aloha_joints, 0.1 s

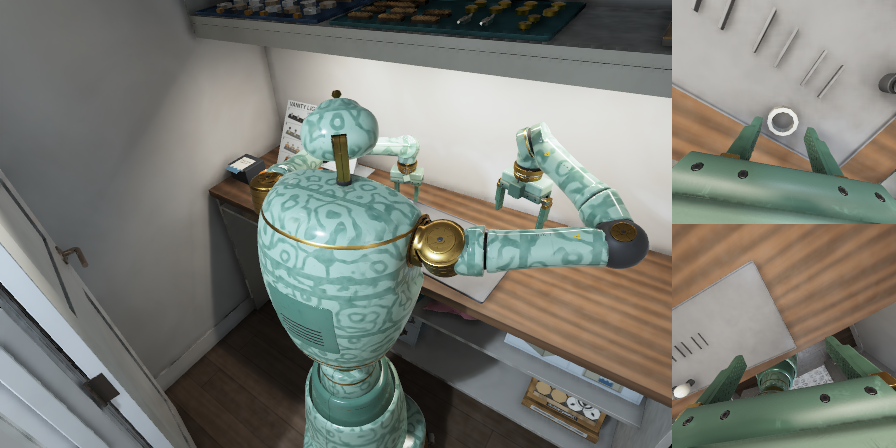R joints 127 74 -97 124 -118 130 -153, 370 -336 1087, -2 0 -100, -39 -92 1, 110. L joints 94 13 -98 66 118 -96 -88, 580 77 886, 0 0 -100, -18 98 0, 59. Torso joints 295. Base. Camera -541 -443 1772, 62 48 -63, 54 -83 -10
[1.645, 0.229, -1.709, 1.144, 2.067, -1.676, -1.528, 0.53, 2.222, 1.299, -1.692, 2.161, -2.064, 2.265, -2.665, 1.00, 0.295, 0.000, 0.000, 0.000]

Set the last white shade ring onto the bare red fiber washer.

[1.618, 0.208, -1.730, 1.102, 2.044, -1.633, -1.589, 0.53, 2.217, 1.299, -1.694, 2.161, -2.064, 2.259, -2.663, 1.00, 0.297, 0.000, 0.000, 0.000]
